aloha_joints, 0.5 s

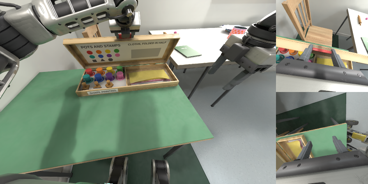R joints 125 63 -107 113 -71 91 -54, 396 -264 182, 8 7 -99, -97 -22 -9, 69. L joints 100 23 -82 89 -131 90 75, 609 102 252, 77 17 -62, 22 -98 0, 60. Torso joints 233. Base. Head 4 47. Camera 120 6 386, 68 5 -73, 7 -100 0
[1.751, 0.399, -1.437, 1.562, -2.291, 1.576, 1.314, 0.55, 2.178, 1.104, -1.872, 1.974, -1.244, 1.593, -0.945, 0.62, 0.233, 0.000, 0.000, 0.000, 0.070, 0.819]

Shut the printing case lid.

[1.735, 0.429, -1.425, 1.701, -2.272, 1.643, 1.392, 0.47, 2.179, 1.105, -1.872, 1.977, -1.244, 1.594, -0.944, 0.62, 0.233, 0.000, 0.000, 0.000, 0.070, 0.819]
